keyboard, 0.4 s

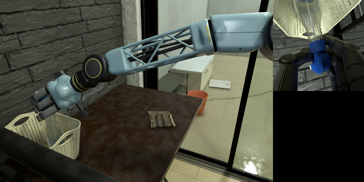R -346 331 590, -84 52 14, -29 -21 -94, 0, tips 0 -14 173, 30 12 177, 0 5 178, -30 -2 176. Camera 1299, -2 43 90, 100 5 0

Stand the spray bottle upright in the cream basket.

> d1 f16 w1 k1 j1
